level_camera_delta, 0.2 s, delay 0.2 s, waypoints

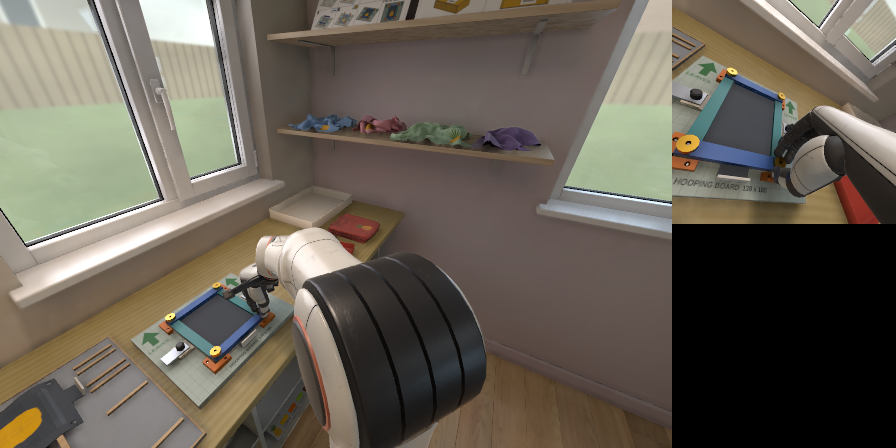R -221 588 543, 1 100 0, -62 1 78, 15, tips 22 49 176, 33 86 178, 8 85 177, -14 60 80, -31 59 72. Base. Camera 1452, 0 49 87, 100 0 0

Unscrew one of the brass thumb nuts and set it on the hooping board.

R500500500499470501486t501519493i498488496m500492496r500500500l501500500 B500500500
